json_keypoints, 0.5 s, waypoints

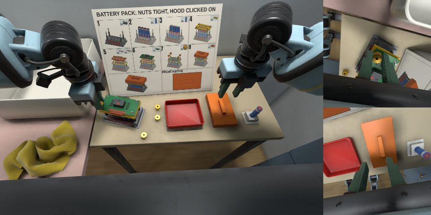R 461 -226 925, 1 0 -100, 1 -100 0, 36. L 461 181 900, 1 0 -100, 100 2 1, 18. Base. Head -3 58. Camera 183 -3 1297, 53 -3 -84, -5 -100 0
{"right": {"points": [459.3, -225.9, 1045.4, 460.5, -198.3, 925.3, 461.2, -254.5, 925.6]}, "left": {"points": [460.2, 180.8, 1020.5, 480.0, 181.1, 900.6, 442.1, 180.4, 900.4]}, "base": [0.0, 0.0, 0.000], "head": [-0.051, 1.006]}

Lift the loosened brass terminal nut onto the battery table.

{"right": {"points": [459.2, -225.9, 1045.5, 460.3, -198.3, 925.4, 461.1, -254.6, 925.6]}, "left": {"points": [446.2, 141.7, 1039.2, 460.4, 132.9, 919.3, 434.0, 151.1, 919.2]}, "base": [-0.1, 0.1, 0.000], "head": [-0.050, 1.004]}
